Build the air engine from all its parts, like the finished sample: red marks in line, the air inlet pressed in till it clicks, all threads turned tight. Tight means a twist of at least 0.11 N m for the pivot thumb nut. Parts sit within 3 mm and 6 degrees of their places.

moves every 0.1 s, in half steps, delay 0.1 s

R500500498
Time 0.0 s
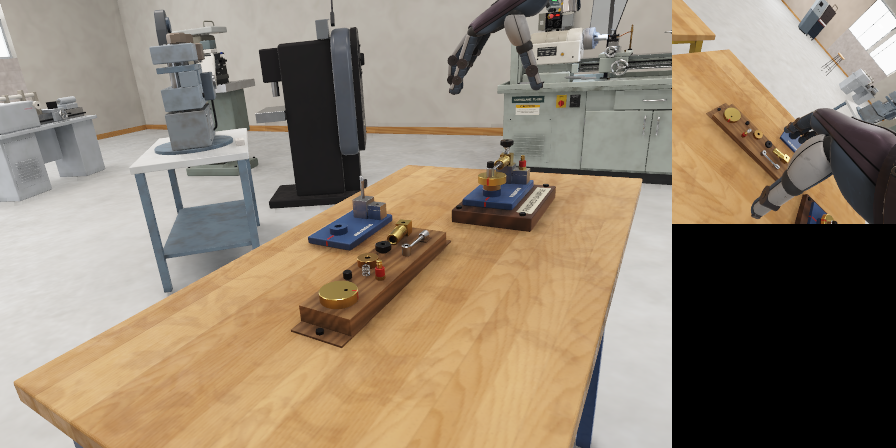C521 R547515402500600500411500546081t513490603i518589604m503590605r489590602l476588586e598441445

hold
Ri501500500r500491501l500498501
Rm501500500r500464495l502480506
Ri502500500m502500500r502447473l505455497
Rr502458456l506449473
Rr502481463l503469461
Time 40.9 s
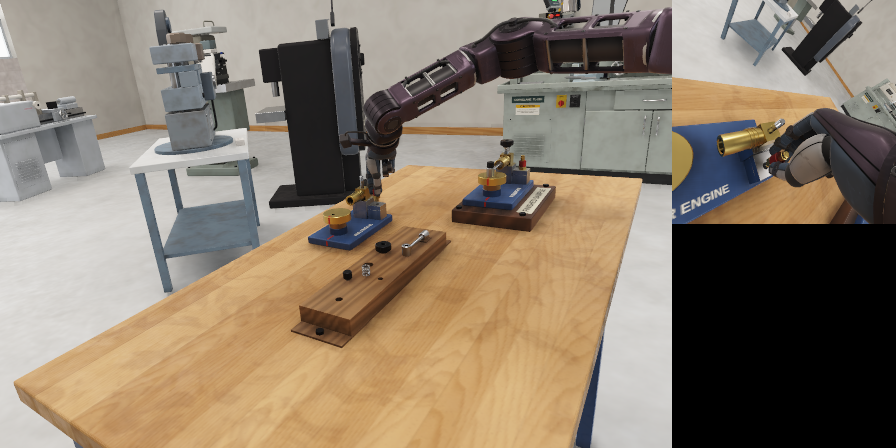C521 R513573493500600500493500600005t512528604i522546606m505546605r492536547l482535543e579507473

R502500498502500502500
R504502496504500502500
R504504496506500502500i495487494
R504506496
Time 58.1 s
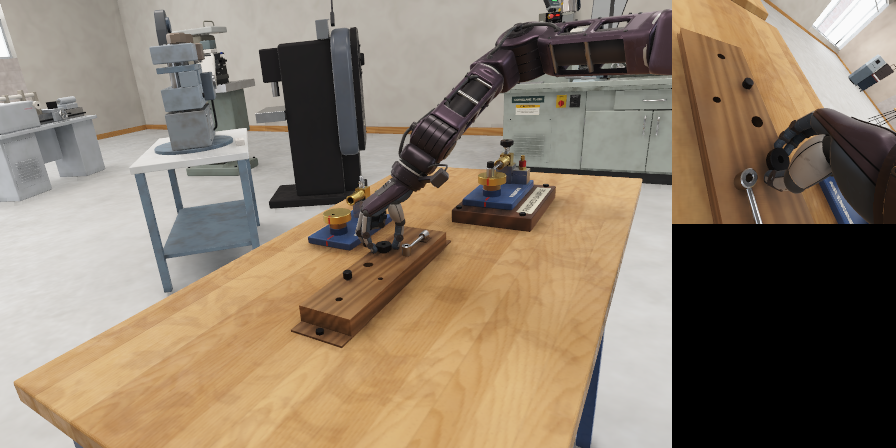C521 R511583439500600500400500497025t513518605i520556605m505556605r492533556l482533550e584509476

Rt500505499m500499499
Rt500511497i499496498m500497498r500501498l500500499
Rt501517495i498493497m499495497r500500497l500500498
Rm499493497
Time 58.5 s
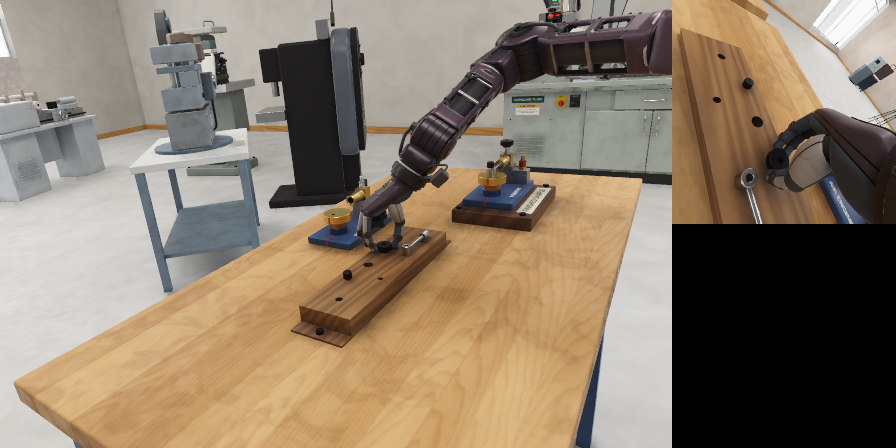C521 R511583439500600500400500497022t513520605i521555606m506555605r492534555l482533550e584509476

R502490498t501515496i499491498m500492497r500500498l501500498
R502474500i499491498r500500498l501501498
R500460518500496500500r500500498
R497456548500492500500r500500498l500500498e528468517
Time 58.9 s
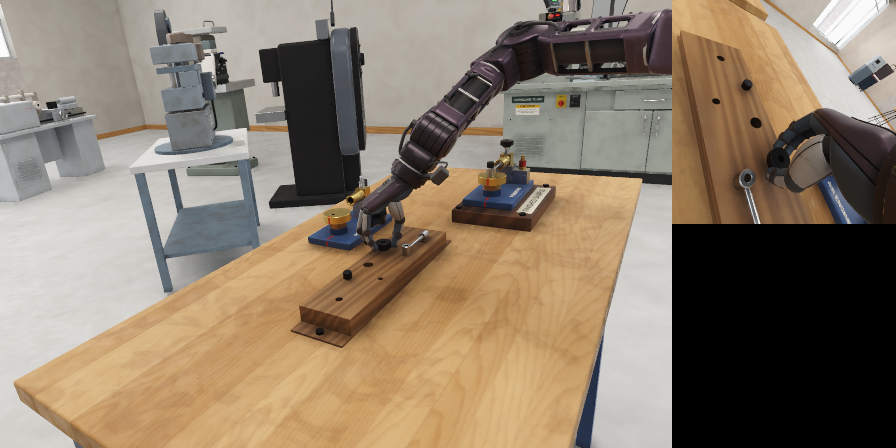C521 R511581439500600500400500497021t513521604i520554605m505555605r492534552l483533547e584508477

R494458574500488500500e535480521
R492462588500484500500r500500498l500500498e541490523
R492466592500484500500
R492466594502484502500
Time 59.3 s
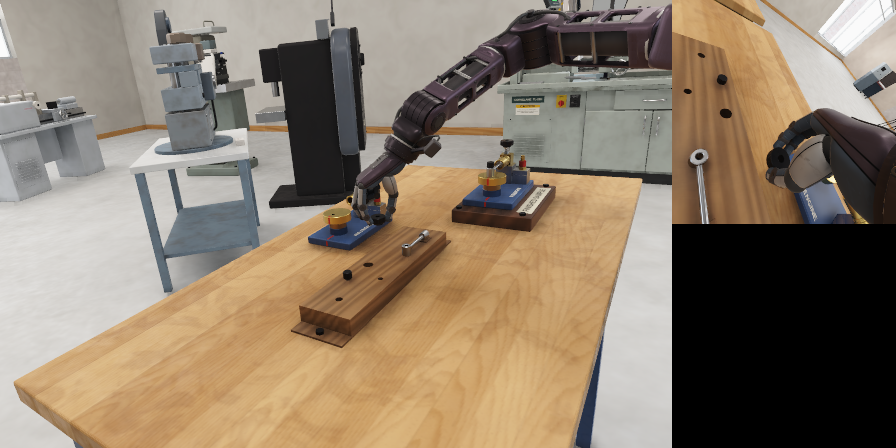C521 R510573453500600500401500489021t513521604i520554605m506555605r492533550l482534545e590504480

R492466592502484502500r500501499l500501499
R492466596502482500500
R492466594500482500500
R492466594500484500500
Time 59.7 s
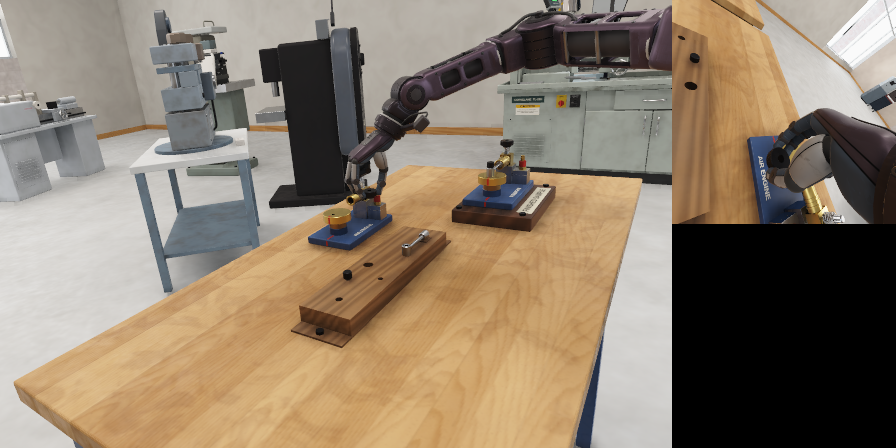C521 R507566473500600500403500478021t513521604i520554605m506555605r492534548l482535544e594506483

R492468590502484500500r500501499
R492470586502484500500
R496484566502488500500
R499504540502492500500
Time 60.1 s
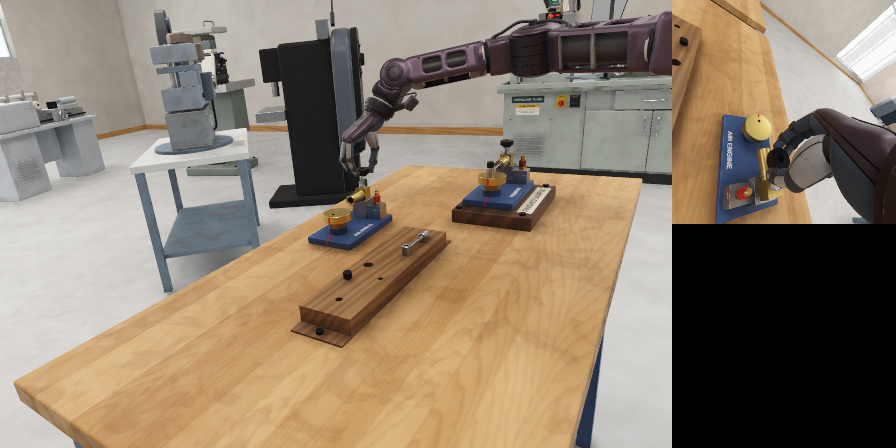C521 R505560492500600499406500467021t513521604i520554605m506555605r492535548l482535543e588509479

R500514518
hold
hold
hold
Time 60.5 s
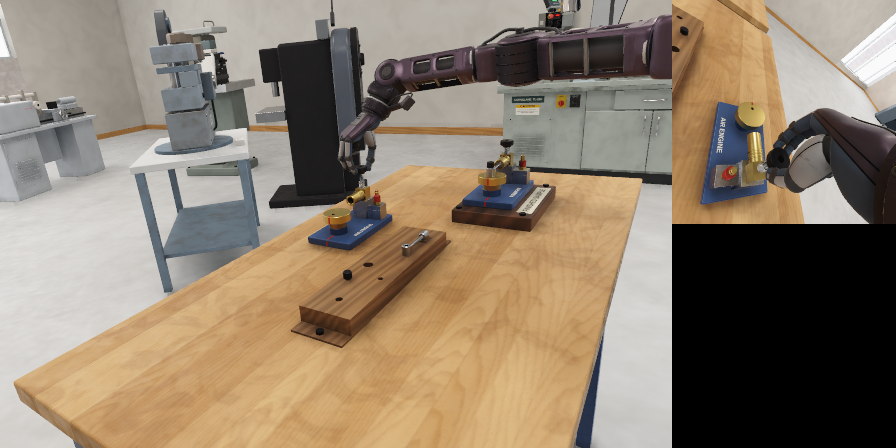C521 R505561498500600500407500463021t513521604i520554605m506555605r492535547l482535543e582512475

R502498498
R504502498
R504504498
R504506498
R502506498
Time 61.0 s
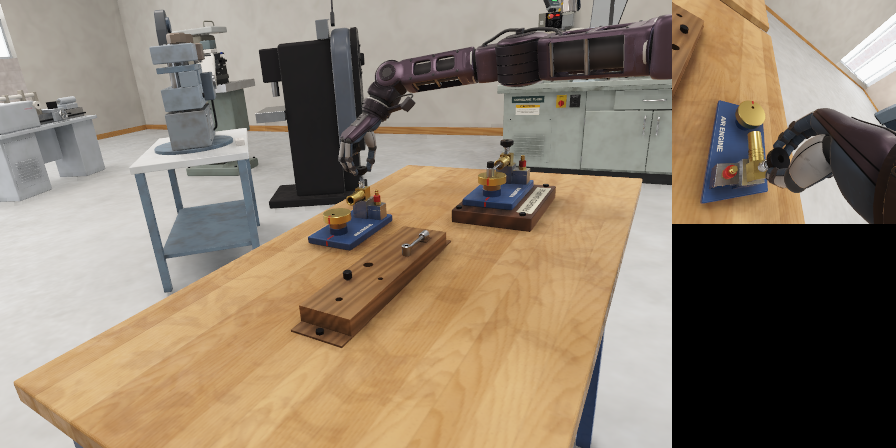C521 R505562498500600500407500463021t513521604i520554605m506555605r492535547l482535543e583512475

R502508496
R502508496
R502508498
R502504498
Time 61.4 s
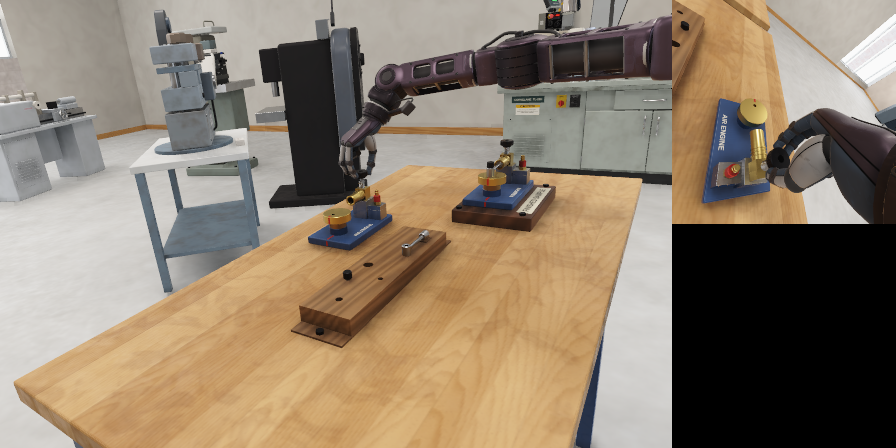C521 R505564498500600500407500463021t513521604i520554605m506555605r492535547l482535543e582513475

hold
hold
hold
R502500500502522500500
R502500500502546500500e549474537
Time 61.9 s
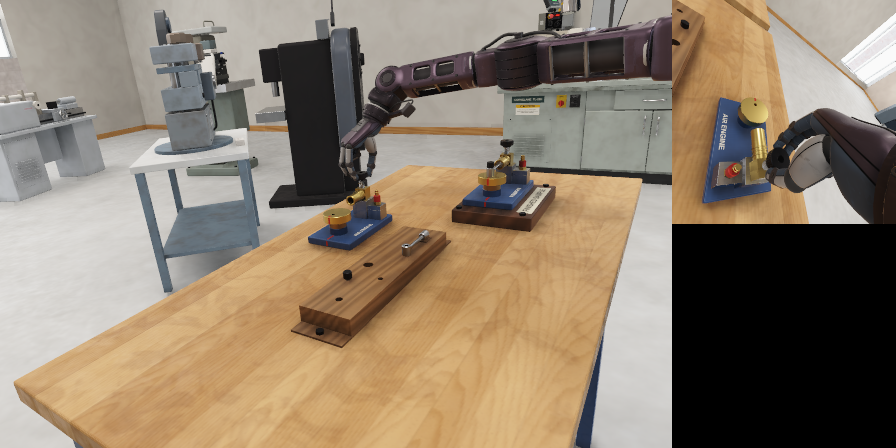C521 R505565498500600500407500463021t513521604i520554605m506554605r492535547l482535543e582514475

R504500498500566502500
R504500498498576502500
R502500498500580502500
R502500498500582500500e502466498
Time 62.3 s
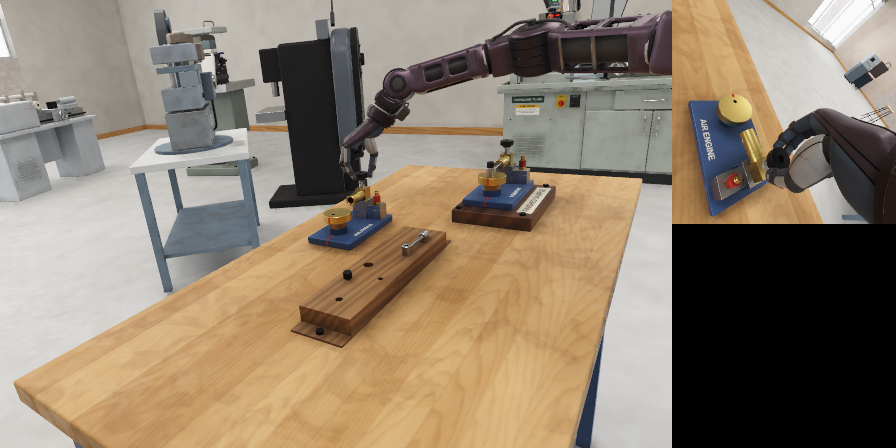C521 R505565498500600500400500504021t513521604i520554605m506554605r492535547l482535543e591507481

R502500498500584500500e488484492
R502500498500586500500
R502500498500590502500t503515496r499501499e467504481
R502500498500590500500
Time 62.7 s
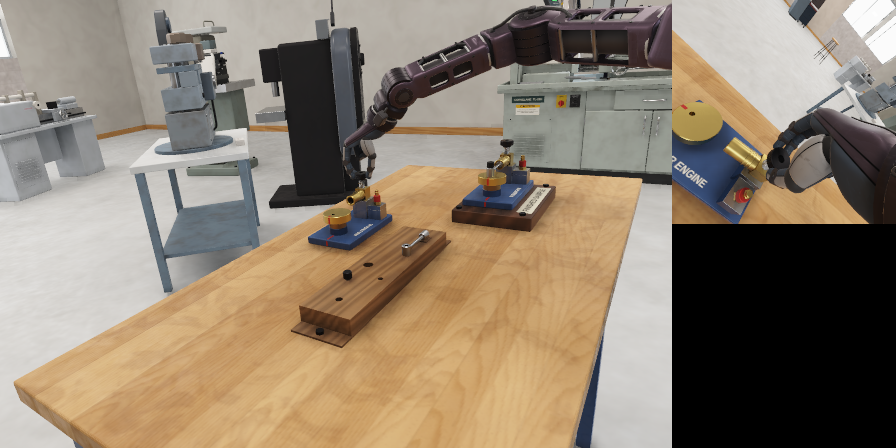C521 R505565498500600500418500558021t512521604i520554605m506555605r492535547l482535543e589503480

R502500498500590500500
R502500498500588500500
R502500498500590500500e430512440
R502500498500590500500
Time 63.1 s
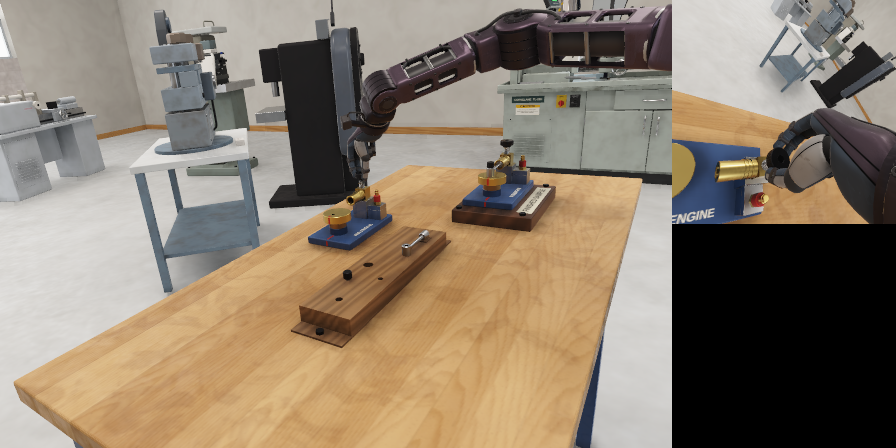C521 R505565498500600500467499595021t513521604i520554605m506554605r491536547l482535543e580504473

R502502498500578500500
R504504498500564498500
R502500496500542500500
Rt501516496m499495499l500500499
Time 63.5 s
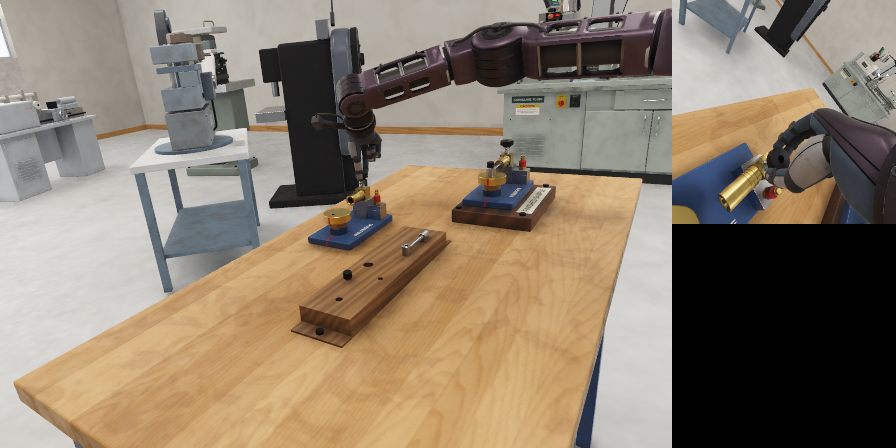C521 R505565498500600500522500597021t514520604i520554605m506553604r491536547l482535543e565509457

hold
hold
R500500498500488500500t501510498i499495499m500496499
R500500498500474500500t500502500i500499500m500499500
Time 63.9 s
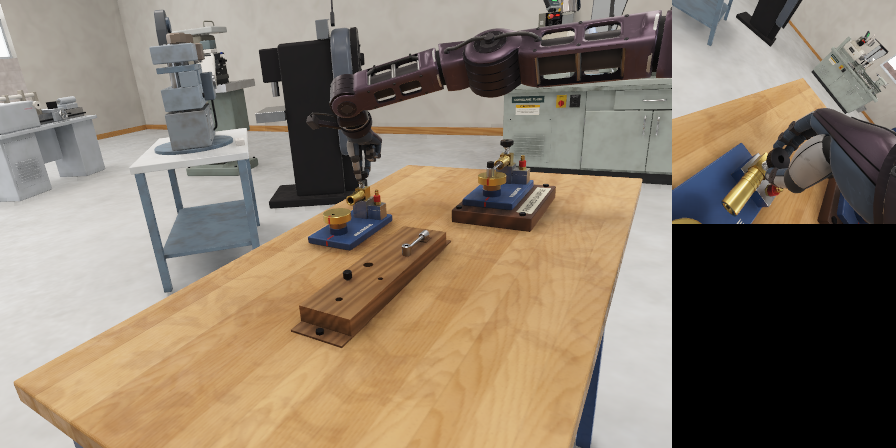C521 R505565498500600500530500595021t513521604i520554605m505554605r491536547l482535542e562511452

R502500498500448500500t500498500i500501500m500502500e550442567
R504500498500428500500t500496500i500504500m500504500
R504502496498410500500t500496500i500505500m500504500e580474586
R502498496498400500500e586510586
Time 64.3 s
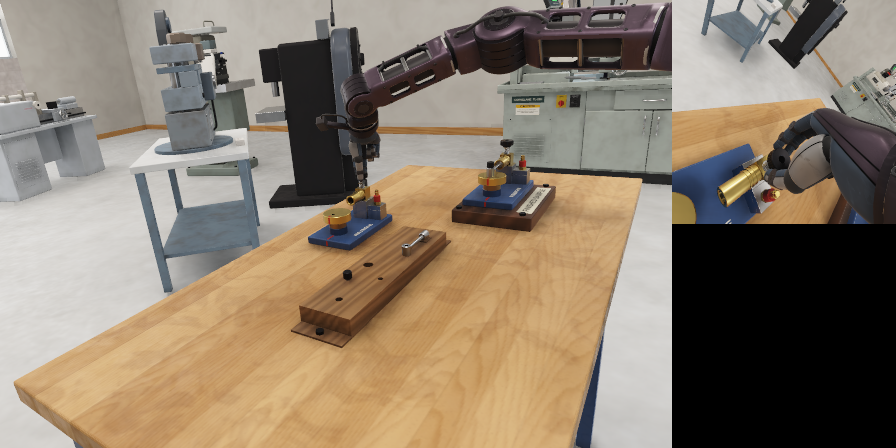C521 R505565498500600501498499600025t513518605i520556606m505556605r491536547l482535542e571502463

R502494498500394500500t499500500i500504500m501503500r500499503l500499503
R502494498500392502500t500501500i500502500
R502494496500394502500r500498506l501499505
R500496498500404502500t500501500r500500504l501499502
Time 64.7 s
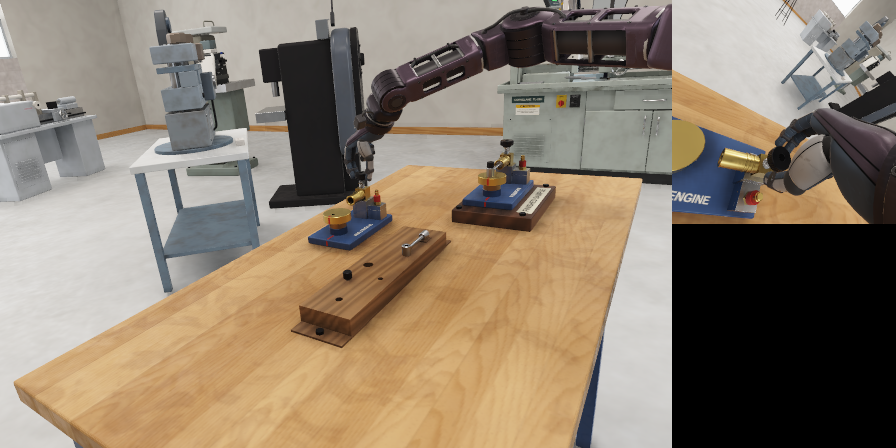C521 R505565498500600500432500573032t513516605i520561606m505560606r491535549l481534545e587503478

R500496500502412500500r500500502l500500501
R500496502502416500500r500500502l500500501
R500496500500416500500l500500502
R502498500500418502500e472548483
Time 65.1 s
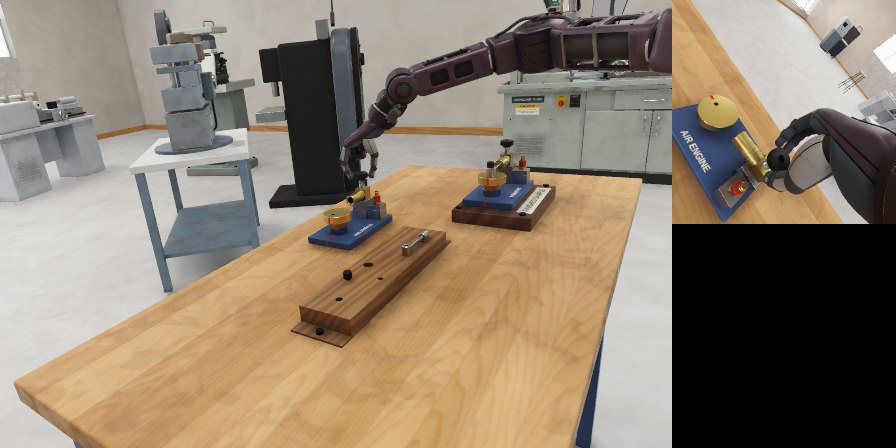C521 R505565498501600501402500518031t513517605i520561606m506561605r491534553l482533547e592508482

R502500498500424500500r500500502
R504502496500442500500l501500501
R502498494500468502500
R502498496
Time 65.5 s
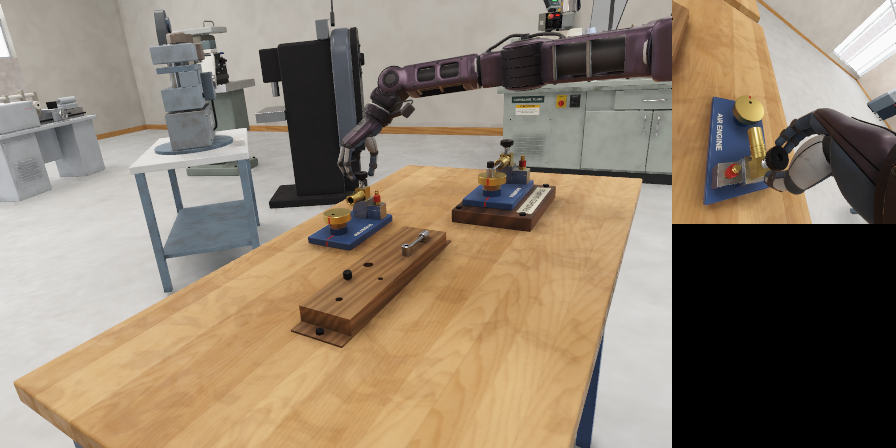C521 R505565498500600500405500468031t513517605i520561606m506561605r491534555l482533549e584515476

hold
hold
R502498498502506500500t500505500i500494500m500495500
R502496498502516500500
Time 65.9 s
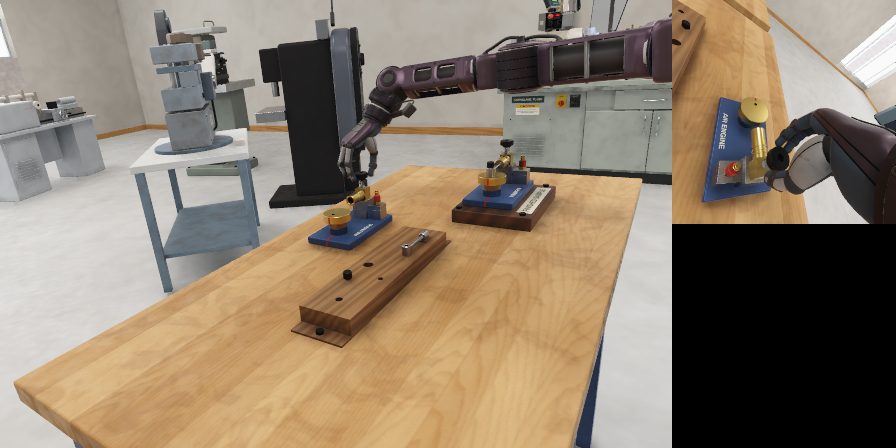C521 R505565498499600500407499463031t513517605i520561606m506561605r491534556l482533550e582516475

R502496498500542500500t500505500i499493500m500494500
R504498498500568500500t500500499i499497500m500494500
R504498496500582500500i499498500m500494500
R504498494498586500500t501507499i499494499m500497499
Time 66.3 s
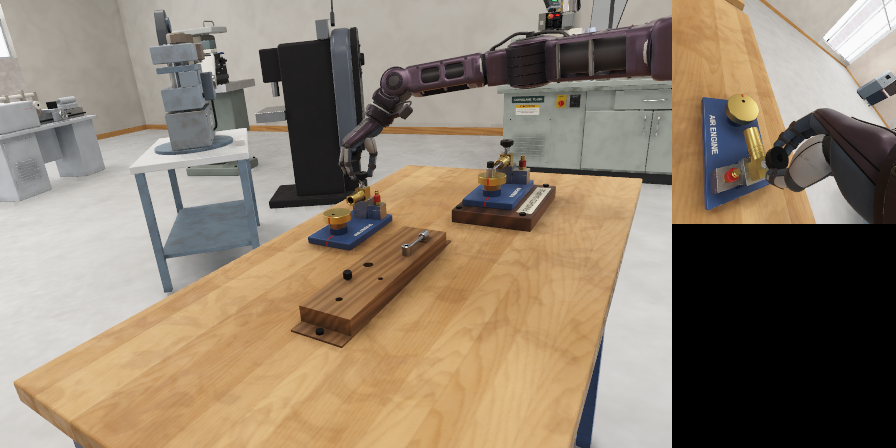C521 R505565498500600501401500489023t512520605i520556606m506555606r491534556l482533550e590513480

R504500496498590500500t502513498i499492498m499495497r500500498l500500498
R502500496500594502500t502518496i499490497m499492496
R502498498502600502500t502516496m499490496r500500498
R502498498502610500500r500500498l501500498
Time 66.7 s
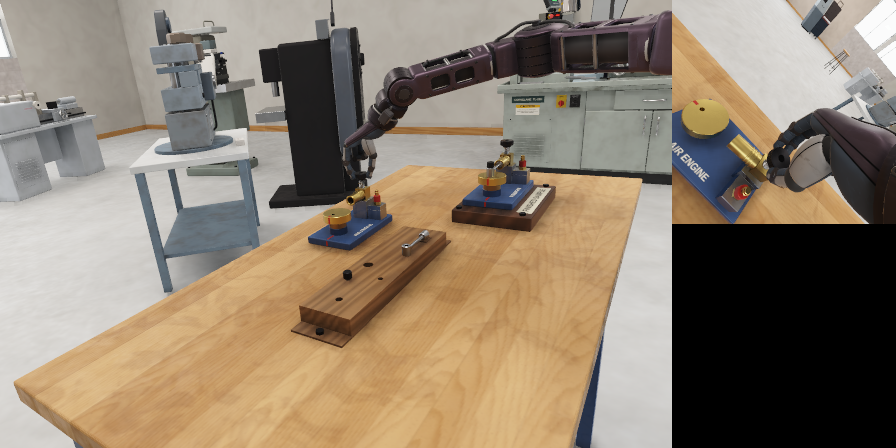C521 R505565498500600500413500549021t512522604i520555606m505556606r491534554l482533548e592509482

R502498498500614500500r500500498e427488450
R502500498500620500500t503515496m500491496r500500498l501500498e408484428
R502500498500616498500e400492407
R502498498502594498500r500500498l500500498
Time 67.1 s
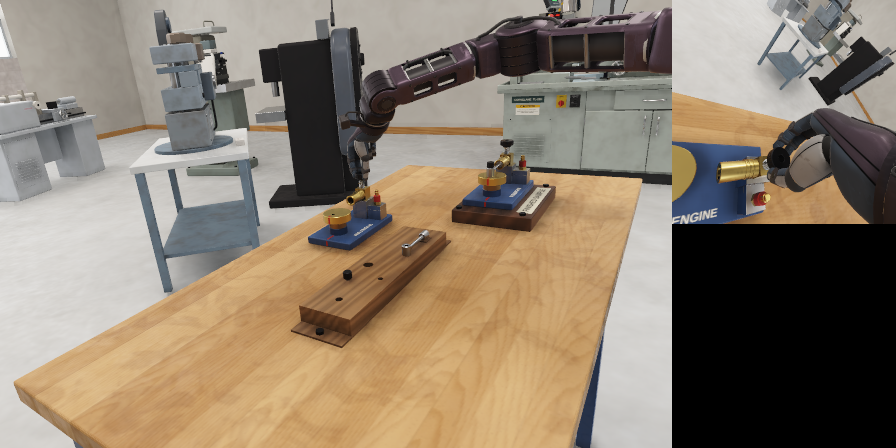C521 R505565498499600500473500596020t511522604i521554606m505555606r492534552l483533546e579507472

R506502498502572498500
R504500498500548500500
R502496496500524500500m500493497r500501498l500501499
hold
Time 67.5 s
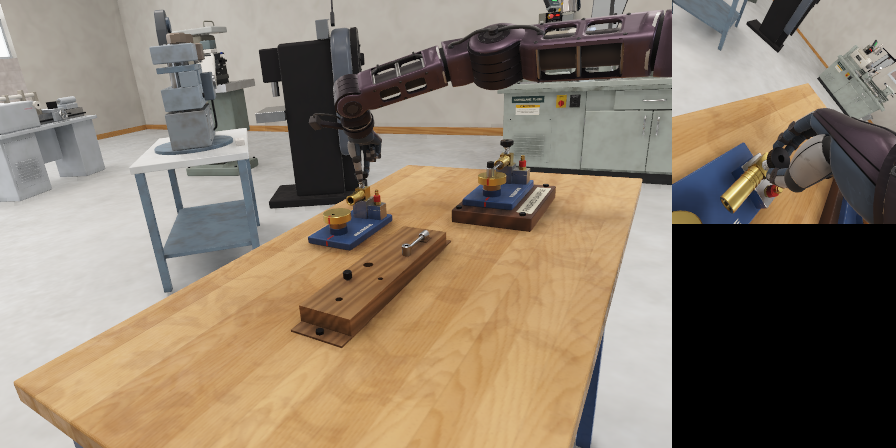C521 R505565498499600500526500597020t512521605i521554606m505555605r492534550l482533544e564510455

R502496496500502500500
hold
Rm500492497r500501499l500501499
hold
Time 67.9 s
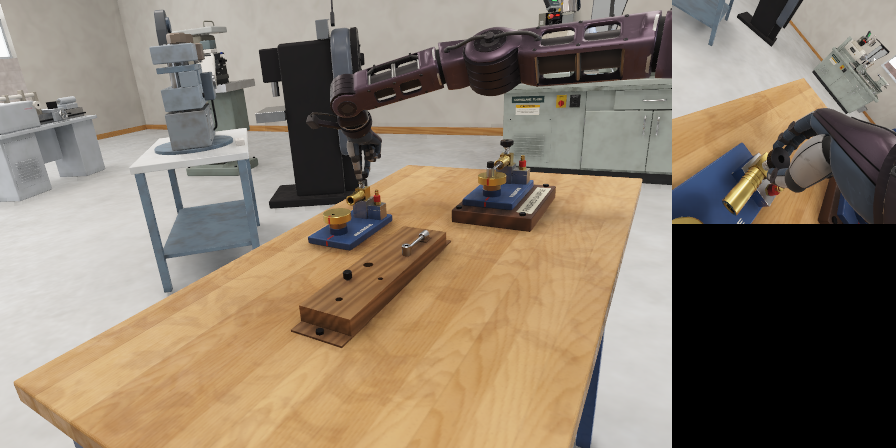C521 R505565498499600500530500595021t511521604i521554606m505555605r492535548l482535543e563511452

hold
hold
hold
R504496496t504516496r500501499
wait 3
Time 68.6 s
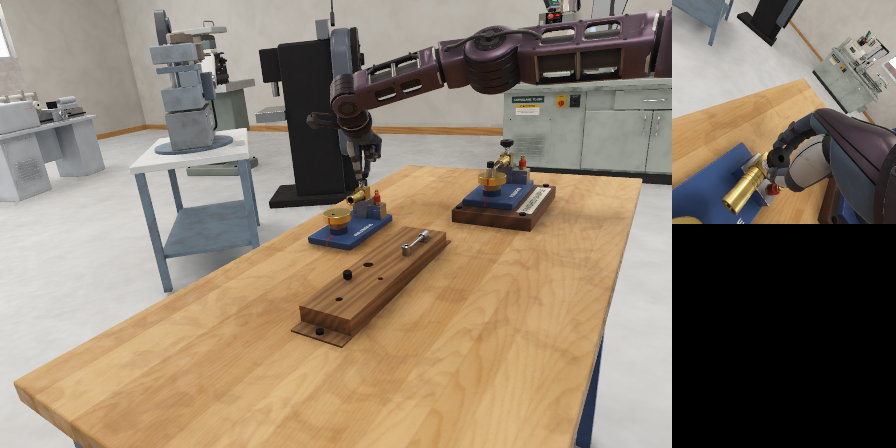C521 R505565498499600500530500595021t512522604i521554606m505555605r492537547l482535543e563510453

R502496496500490500500t502509498i499495498m500495498
R502496496502474500500t500501500i500499500m500499500e523460535
R504498498500448500500t500498500i500502500m500502500
R504498498500424500500t500496500i500503500m500503500e566456580
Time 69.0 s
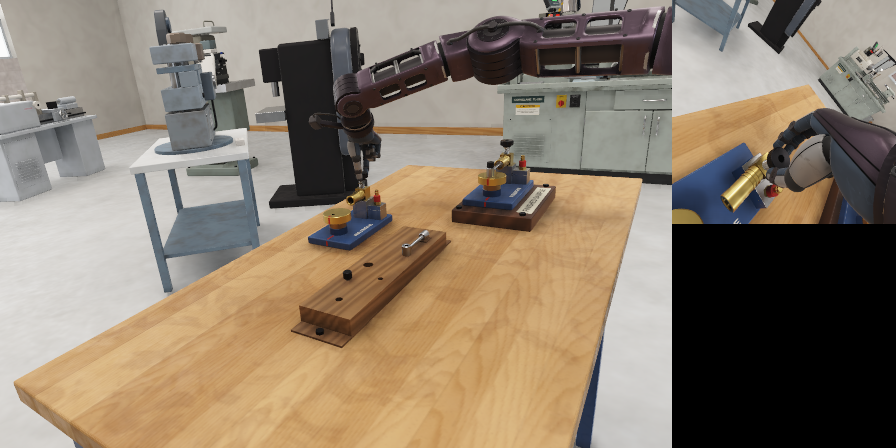C521 R505565498500600501518499598023t512521605i521556606m505557606r492537547l482535543e565507456

R504500496500408500500t500495499i500507499m500505499r500500501l500500501e584484590
R502498496500398500500t500497500i499506499r500498503l500499503e590510586
R502496498500394500500t500499500i499503500m500502500r500498506
R502496498500390500500t500501500r500499503l501498504
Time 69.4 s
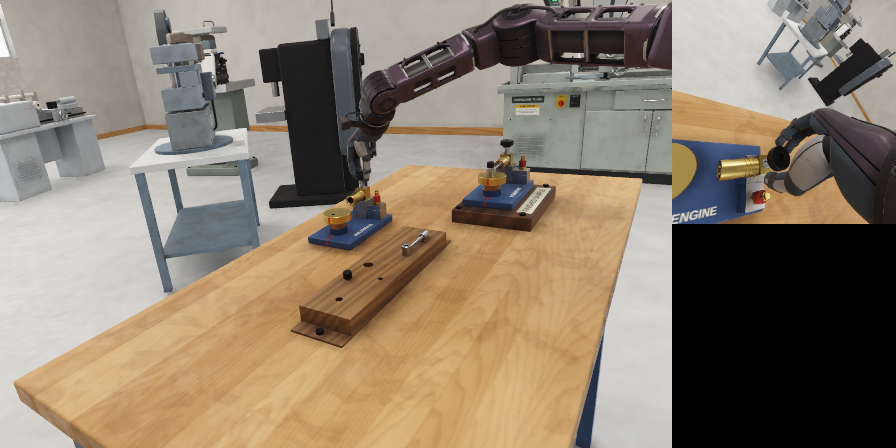C521 R505565498500600500454500589033t512516604i520562605m505561605r492535549l482534544e580502473

R502498498500396500500i500499500r500500502l500500503
R502498498500404500500r500500502
R500500500500410500500i500499500l500500501
R500500500500414502500l500500501
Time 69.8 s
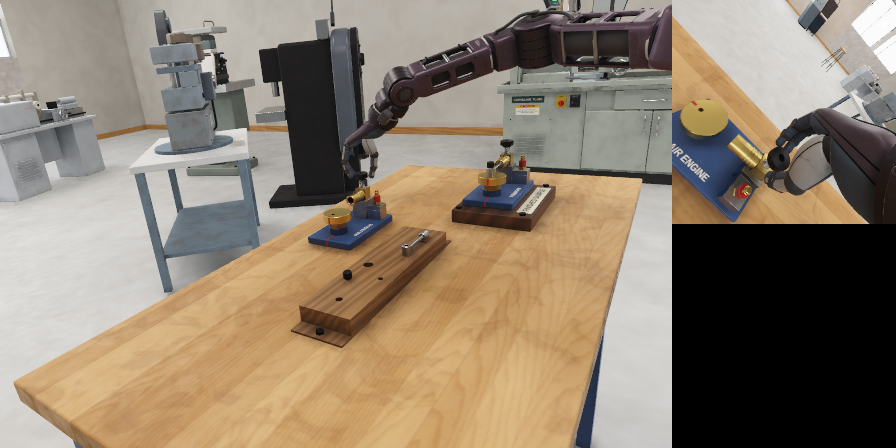C521 R505564498501600501407500537032t512517604i520562605m505561605r492535553l482534548e592505481

R500498500500416500500r500500502
R502498500502418500500l500500501e467546481
R502500498500424500500r500499502l501499502
R504502496500444500500
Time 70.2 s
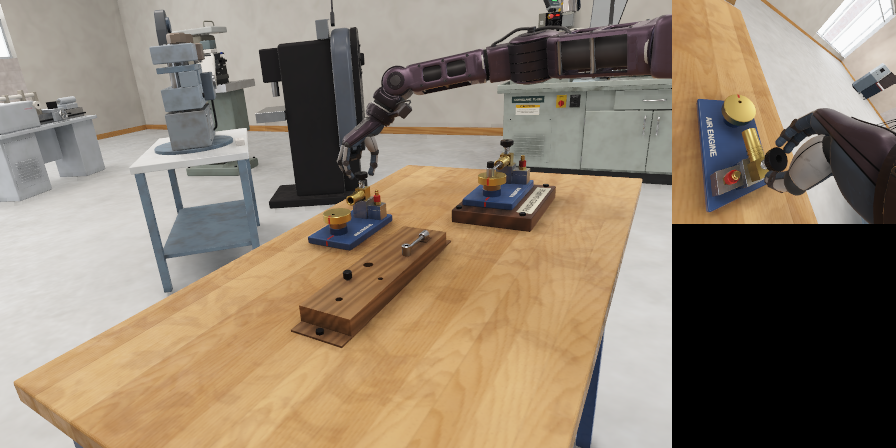C521 R505564498500600501402500481031t512517604i520561606m505561605r492534555l482534549e589512480

R502498494500472502500
hold
hold
hold
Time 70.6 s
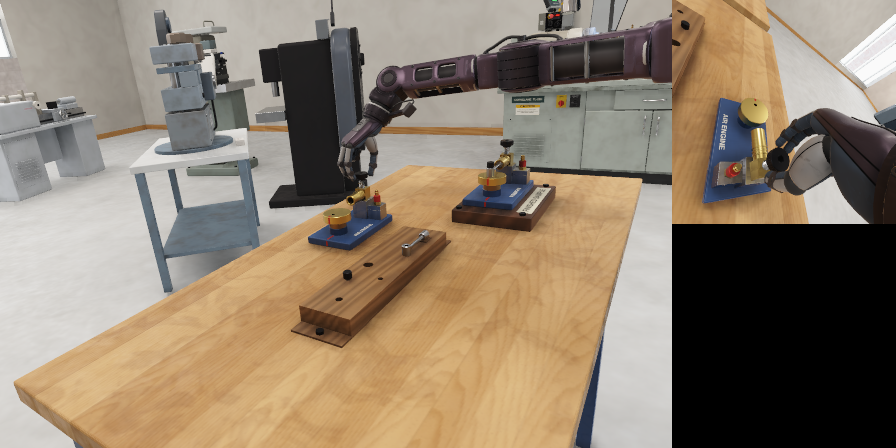C521 R505564498499600500407499463031t512517604i520561606m505561605r492534556l482533550e583515476

hold
hold
R502498496500504500500t500505500i500494500m500495500
R502498498500516500500
R502498498502542500500i500494500m500495500
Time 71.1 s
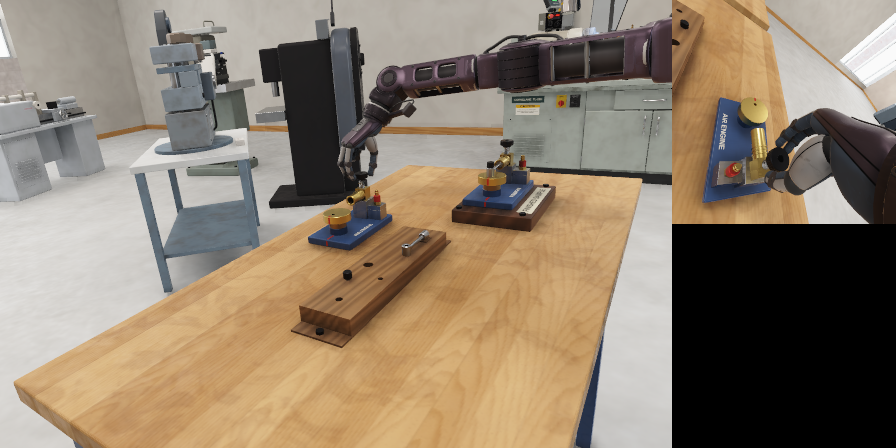C521 R505565498500600500407500464029t512518604i520560606m505560605r492534556l482533550e584515476

R502498498502568500500t500499500i500496500m500495500
R504498496500582500500i500499500m500495500
R504498496498586502500t501503499i499496499m500498499
R504500496498588502500t501510498i499494498m500496497r500500498l500500498e506470502
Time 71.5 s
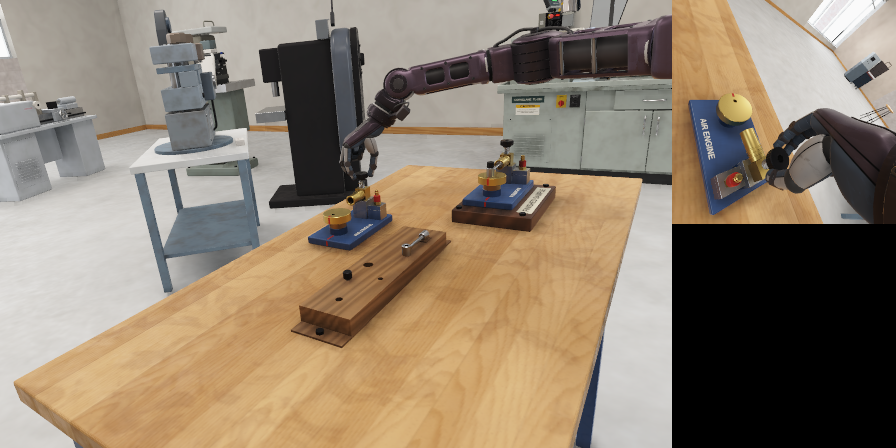C521 R505564498500600501400500505024t512519604i521556606m505556606r492534556l482533550e592512482

R504500498500594500500t502515496i499491497m500493496
R502498498500602500500t502514497m500491497r500500497
R502498498500610500500i498491497l501500498
R502498498500616500500r500500498e429494450
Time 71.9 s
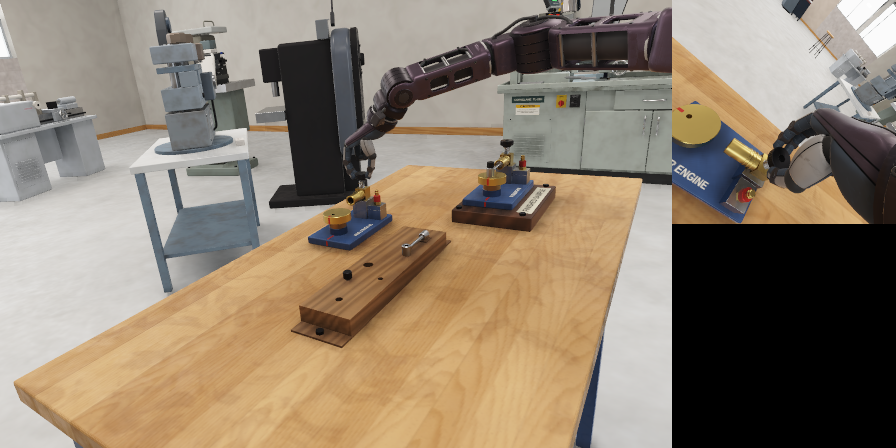C521 R505565498500600500423500564021t512522604i521555605m505556605r492534554l482533549e590507480

R504500498500620500500r500500498l501500498e412496432
R504498498502616498500r500500498l500500498e402502411
R504498498502596498500e414510406
R506502498500574498500t500512497i499493498m500495498r500500498l500500498
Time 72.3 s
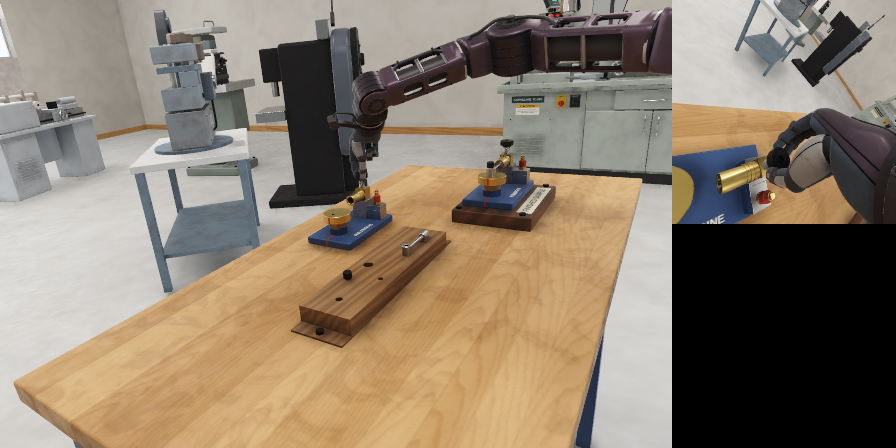C521 R505565498500600500493500600021t513521604i520554605m505555605r492533551l483533546e574506468

R504498496500548500500t500511497r500500498
Rr499500498l500501498
R502496496t500513497r499501498
R504496496500500500500t501511497i498494498
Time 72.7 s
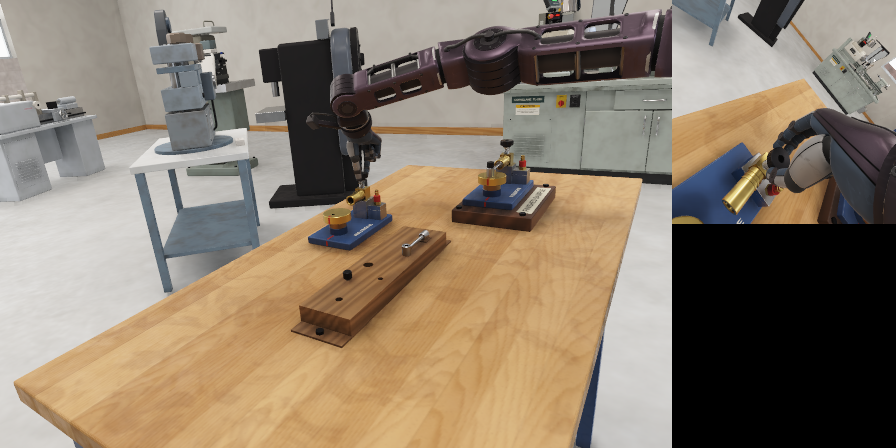C521 R505565498500600500530500596021t512521604i521554605m506556605r492533549l482533544e563511452

Rt501510498i498494499r500501499l500501499
Rr500501499
Rt500509498i499495499m499496499
R504498496500490500500t500503499i500498499m500499499
